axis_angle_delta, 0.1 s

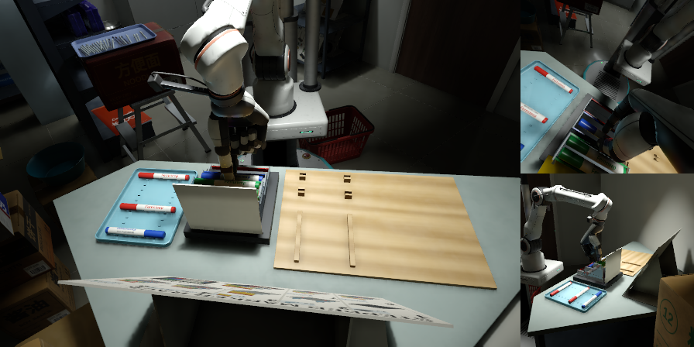R 600 -125 105, 38 -7 -92, -90 19 -38, 2, tips 22 49 177, 23 82 178, 9 63 92, -14 60 82, -31 58 74. Base. Camera 1128 -48 593, -73 -2 -69, 4 100 -7

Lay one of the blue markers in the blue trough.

position: 0.0 0.0 0.0; gripper: 0.3; thumb: 0.0 -0.1 0.0; index: 0.0 0.1 0.0; middle: 0.0 0.0 0.0; ring: 0.0 0.0 0.0; little: 0.1 0.0 0.0
base: 0.0 0.0 0.0
